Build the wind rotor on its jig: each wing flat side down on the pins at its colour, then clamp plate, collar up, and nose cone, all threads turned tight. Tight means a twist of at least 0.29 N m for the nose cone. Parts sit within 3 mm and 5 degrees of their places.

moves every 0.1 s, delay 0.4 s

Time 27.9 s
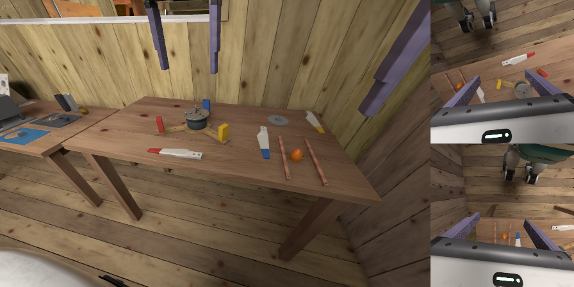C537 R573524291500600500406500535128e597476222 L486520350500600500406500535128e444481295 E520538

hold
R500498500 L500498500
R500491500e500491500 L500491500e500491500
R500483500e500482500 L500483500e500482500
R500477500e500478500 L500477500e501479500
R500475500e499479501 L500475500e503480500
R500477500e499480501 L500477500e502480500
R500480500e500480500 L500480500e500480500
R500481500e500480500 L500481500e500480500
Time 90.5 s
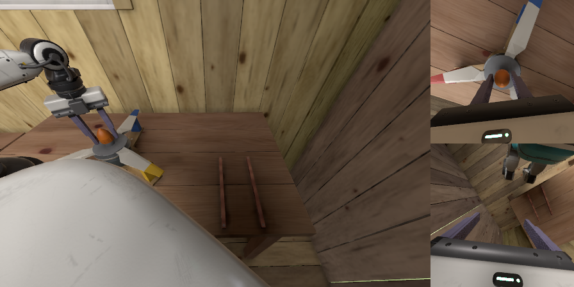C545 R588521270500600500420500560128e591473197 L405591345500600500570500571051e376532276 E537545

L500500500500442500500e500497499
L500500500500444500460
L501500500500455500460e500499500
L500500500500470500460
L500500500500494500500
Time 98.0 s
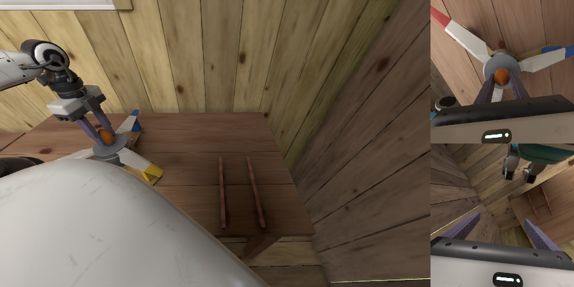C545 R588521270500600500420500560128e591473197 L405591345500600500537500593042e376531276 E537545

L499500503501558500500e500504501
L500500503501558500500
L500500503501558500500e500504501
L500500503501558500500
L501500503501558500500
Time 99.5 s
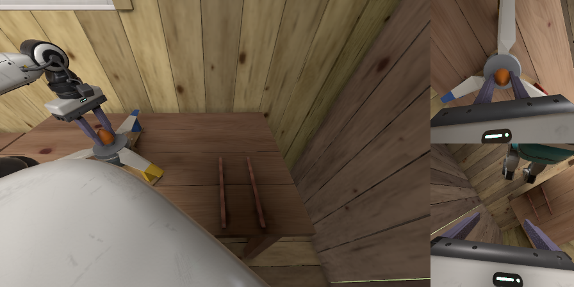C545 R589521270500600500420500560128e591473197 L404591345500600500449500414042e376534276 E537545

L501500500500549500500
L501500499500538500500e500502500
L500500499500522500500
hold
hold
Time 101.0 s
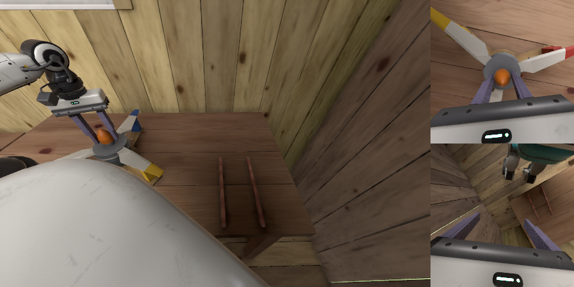C545 R588521270500600500420500560128e591473197 L405591345500600500417500445050e376535276 E537545

L500500500500442500500
L500500500501442500500e500499499
L500500500501442500500
L500500500500442500500e500498500
L500500500500442500500
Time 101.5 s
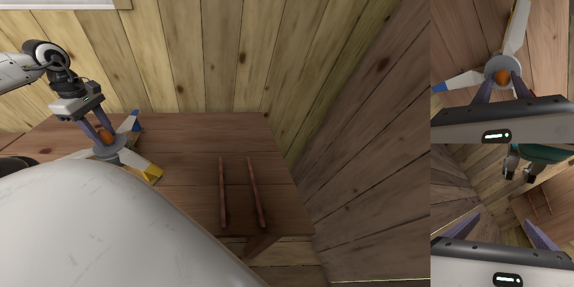C545 R589521270500600500420500560128e591473197 L405591345500600500513500401050e376534277 E537545

L500500500500442500500e500500500
L500500500500442500500
L500500500501442500500
L500500500501442500500e500498499
L500500500500442500500
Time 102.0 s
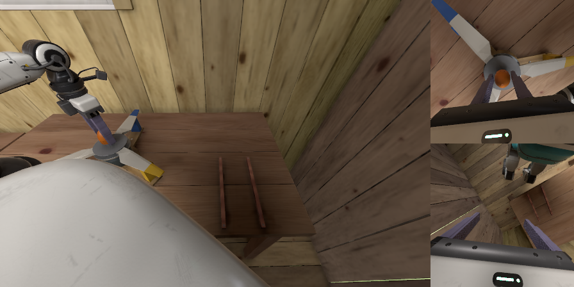C545 R589521270500600500420500560128e591473197 L405591345500600500595500467050e376533276 E537545

L500500500500442500500e500499500
L500500500500442500500
L500500500500442500500e500499500
L500500500500442500500
L500500500500442500500
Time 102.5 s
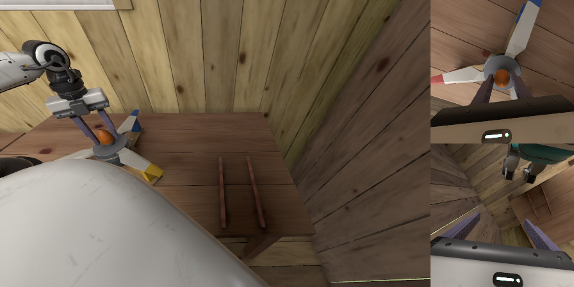C545 R588521270500600500420500560128e591473197 L405592345500600500571500570050e376532276 E537545

L500500500500442500500e500497499
L500500500500444500496
L500500500500454500500e500500500
L500500500500469500500
L500500500500494500496
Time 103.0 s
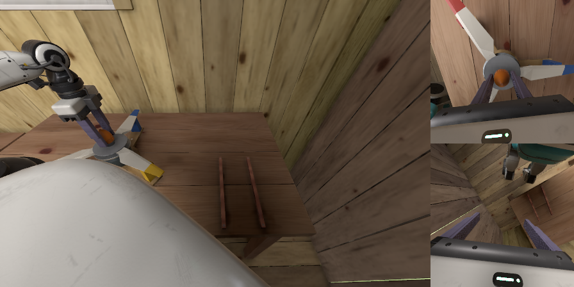C545 R588521270500600500420500560128e591473197 L405592345500600500468500595050e376530276 E537545

L500500500500518500500
L500500500500538500496e500502501
L499500500500552500500
L499500500500558500496e500503501
L499500501500558500500
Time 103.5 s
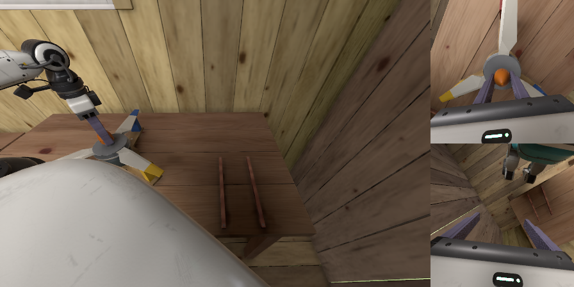C545 R588521270500600500420500560128e591473197 L405591345500600500438500579043e376529276 E537545

L499500501500558500500e500506502
L499500501500558500500
L499500502500558500500
L499500502500558500500e500502501
L499500502500558500500
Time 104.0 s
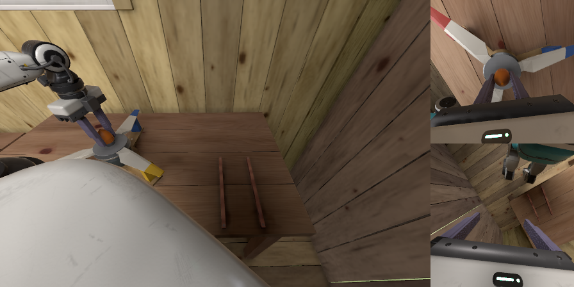C545 R588521270500600500420500560128e591473197 L405592345500600500538500593042e376532276 E537545

L499500503500558500500e500504502
L500500503500558500500
L500500503500558500500e500503502
L501500503500559500500
L501500503500559500500e500504502
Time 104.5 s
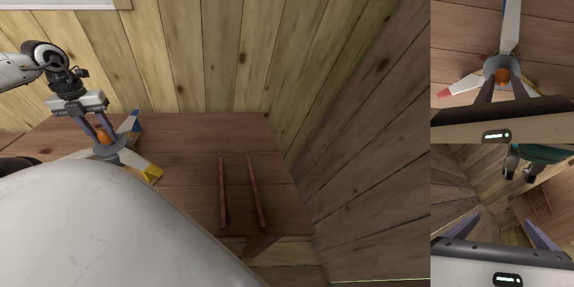C545 R588521270500600500420500560128e591473197 L405592344500600500600500507042e376533276 E537545

L501500503500558500500
L501500502500558500500
L502500502500558500500e500501501
L502500502500559500500
L502500501500559500500e500505502
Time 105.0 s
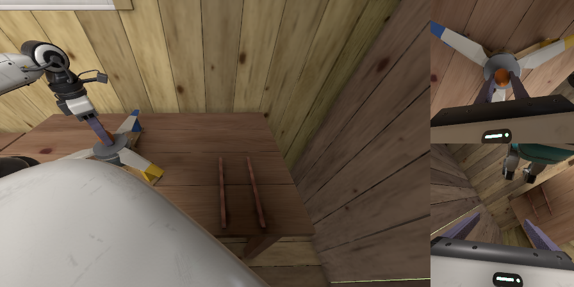C545 R589521270500600500420500560128e591473197 L405592344500600500551500414042e376534276 E537545

L502500501500557500500
L502500501500550500500
L502500500500543500500
L502500500500536500500e500504501
L502500500500529500500
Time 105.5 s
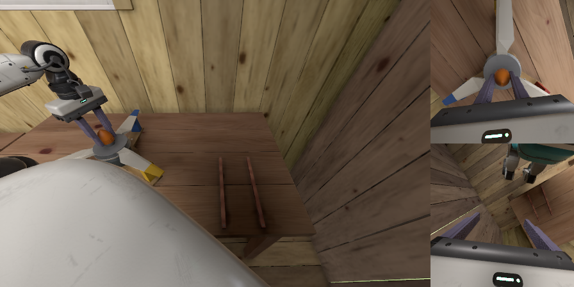C545 R588521270500600500420500560128e592473197 L405592345500600500446500416042e376535276 E537545

L501500500500517500500
hold
hold
L501500500500514500500
L501500500500526500500
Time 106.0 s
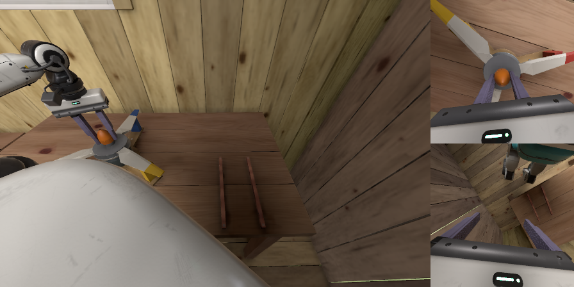C545 R589521270500600500420500560128e591473197 L405592345500600500408500461042e376536276 E537545

L501500499500524500500
L501500499500518500500
L501500499500522500500e500504501
L500500499500526500500
L500500499500518500500
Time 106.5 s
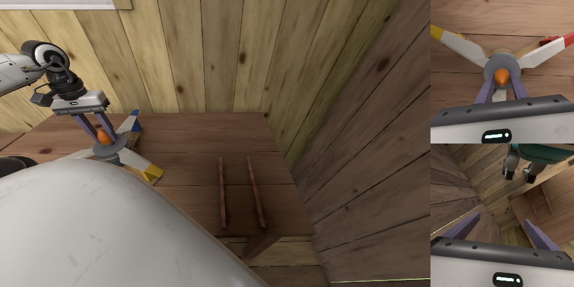C545 R588521270500600500420500560128e591473197 L405592345500600500401500489042e376535276 E537545

hold
hold
L500500500500489500510
L500500499500476500508
L500500499500462500500e500500500
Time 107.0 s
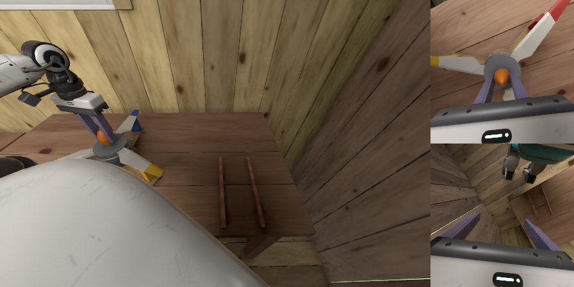C545 R588521270500600500420500560128e591473197 L405592345500600500402500521042e376536276 E537545

L500500499499451500500
L501500499500447500500e500499500
L501500500500446500500
L500500501500446500500e500500501
L500500500500447500500
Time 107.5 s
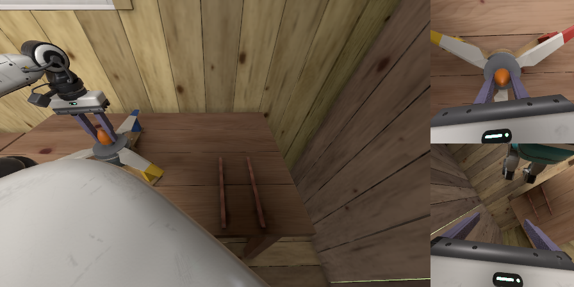C545 R588521270500600500420500560128e591473197 L405592345500600500405500467042e376535276 E537545

L500500500500447500500
L500500500500447500500e500499500
L500500500500446500500
L499500500500446500500e500500500
L499500500500447500500
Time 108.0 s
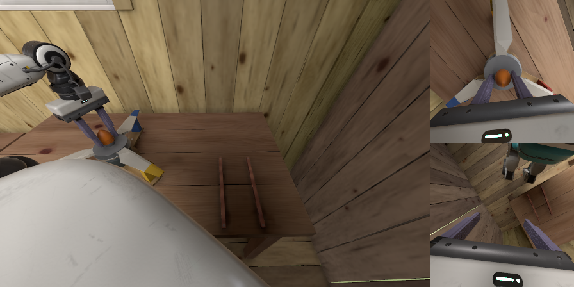C545 R588521270500600500420500560128e591473197 L405592345500600500479500402050e376534276 E537545

L500500500500447500500
L500500500500447500500e500498500
L500500500501447500500
L500500500501447500500e500500499
L500500500500447500500
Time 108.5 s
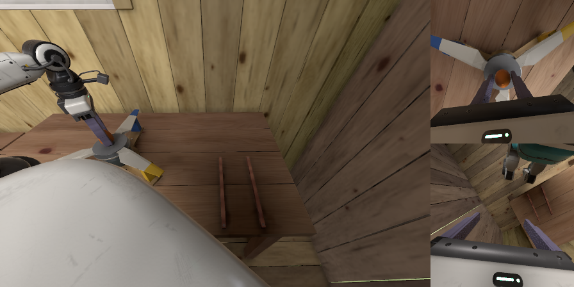C545 R589521270500600500420500560128e591473197 L405592345500600499572500431050e376533276 E537545

L501499500500446500500e500499500
L500500500500448500496
L500500500500457500500
L500500500500470500500e500499500
L500500500500494500496
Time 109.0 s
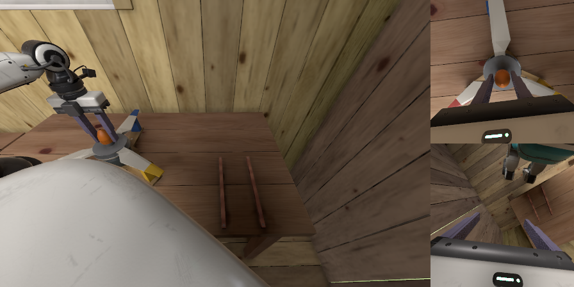C545 R589521270500600500420500560128e591473197 L405592345500600500597500526050e376532276 E537545

L500500500500518500500
L500500501500539500496e500502501
L500500501500553500500
L500500501500557500496e500505502
L500500501500558500500
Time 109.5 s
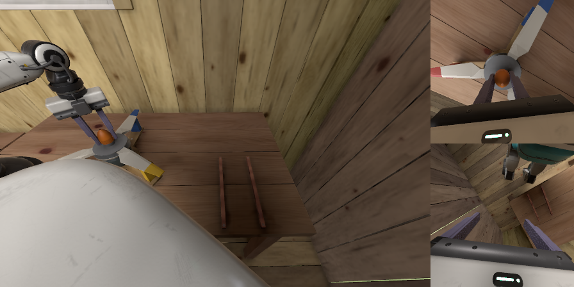C545 R588521270500600500420500560128e591473197 L405592345500600500583500555042e376532276 E537545

L500500501500558500500
L500500501500558500500e500503501
L500500501500559500500
L500500501500557500500e500503501
L500500501500551500500
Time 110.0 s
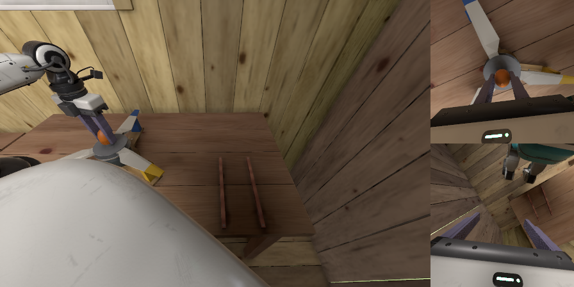C545 R588521270500600500420500560128e591473197 L405592345500600500589500454042e376533276 E537545

L499500501500545500500
L499500501500538500500e500503501
L498500501500531500500
L499500501500519500500
hold
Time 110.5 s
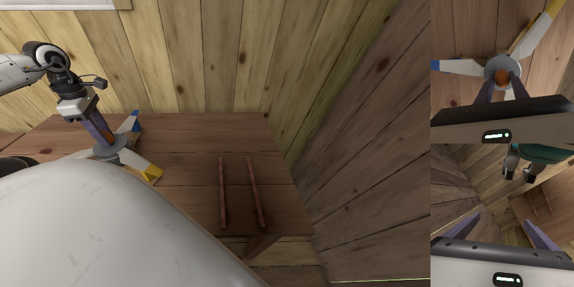C545 R588521270500600500420500560128e591473197 L405592345500600500512500401043e376534276 E537545

hold
L500500501500503500521
hold
hold
hold
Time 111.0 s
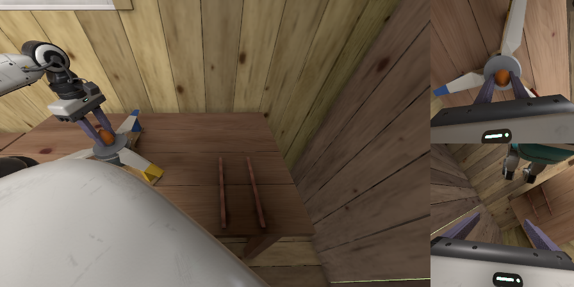C545 R588521270500600500420500560128e591473197 L405592345500600500485500401042e376535276 E537545

hold
hold
L500498500
L500488500
L500476500
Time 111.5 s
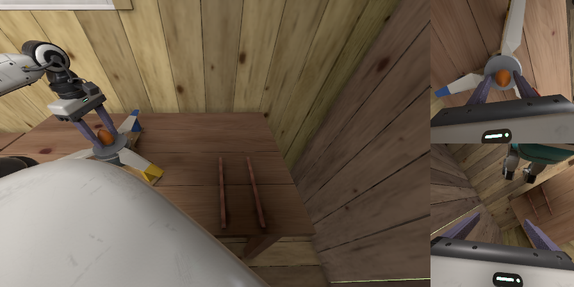C545 R588521270500600500420500560128e591473197 L405592345500600500483500402063e376535276 E537545

L502468502e502487506
L507466506e504478510
L519475515500500501500e508478522
L530488524e511482530
L537496529
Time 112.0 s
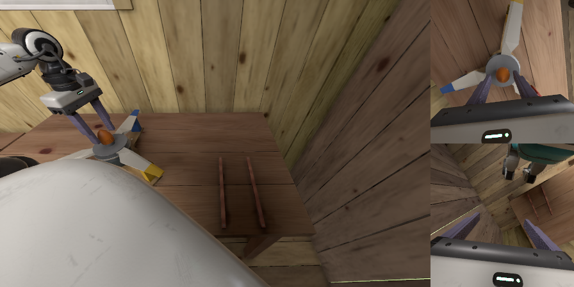C545 R589521270500600500420500560128e591473197 L405582345500600500482500402063e376532278 E537545

L539497531
L540497531
L540497528
L536497523
L531497519
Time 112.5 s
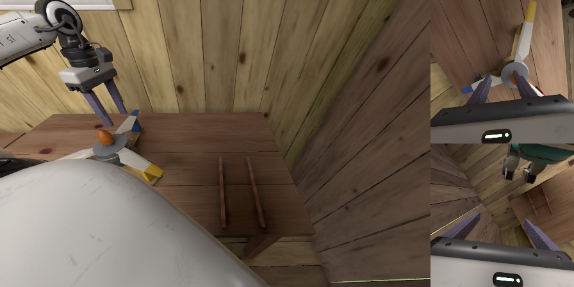C545 R588521270500600500420500560128e591473197 L421575358500600500482499402063e384528297 E537545

Re500500501 L530497518e524508526
Re500500501 L537495517e526497525
L545492515e531492524
L543491500e523493517
L535491483e511492507
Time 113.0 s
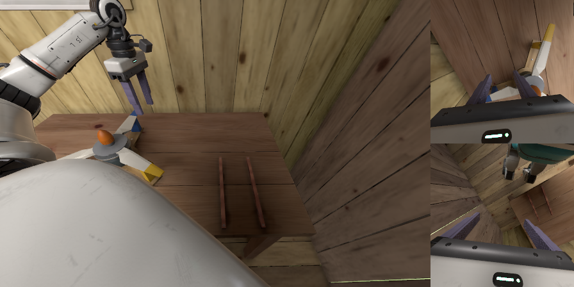C545 R589521270500600500420500560128e591473197 L440573370500600499482499402063e398538318 E537545

L520491467e494493495
L507493458e483496487
L498496462e481496484
L496497472499500499500
L497498484
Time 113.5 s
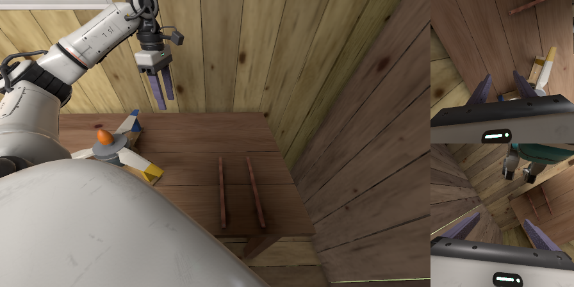C545 R588521270500600500420500560128e591473197 L460569366499600500482500402063e407533325 E537545

hold
hold
hold
hold
hold
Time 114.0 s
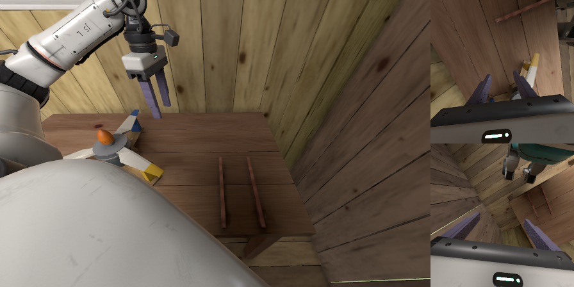C545 R589521270500600500420500560128e591473197 L459567353500600500482500402063e401532320 E537545

hold
hold
hold
hold
hold
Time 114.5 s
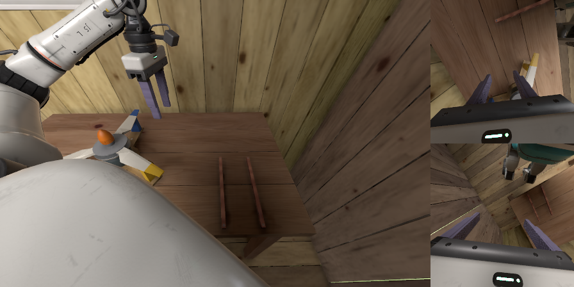C545 R588521270500600500420500560128e591473197 L459567353500600500482500402063e401532320 E537545

hold
hold
hold
hold
hold
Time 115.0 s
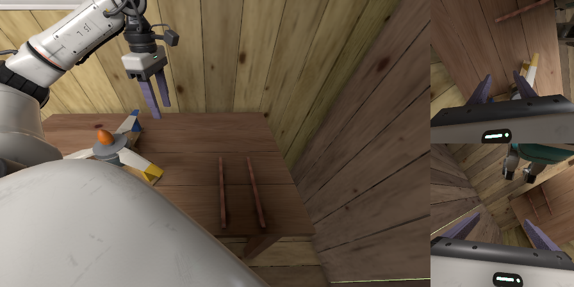C545 R588521270500600500420500560128e591473197 L459567354500600500482500402063e401532320 E537545

done
